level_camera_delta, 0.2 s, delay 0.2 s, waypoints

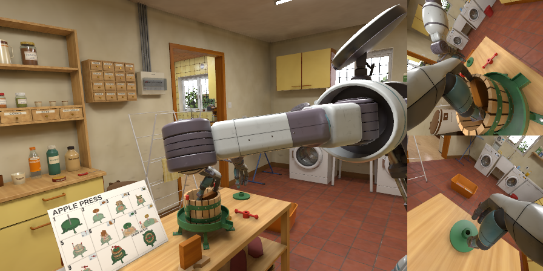R 214 541 1575, -1 100 0, 56 0 83, 51, tips 22 22 153, 34 94 155, 9 94 154. L -1 430 1134, -23 94 23, -66 2 -75, 61, tips 20 -2 153, 21 -111 154, 9 -56 78. Camera 628, -1 14 99, 100 5 0

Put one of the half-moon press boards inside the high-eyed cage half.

R500500501500500500501t500501500i500500500m500501500 L500480500500500500503t500503500i500497500m500501501
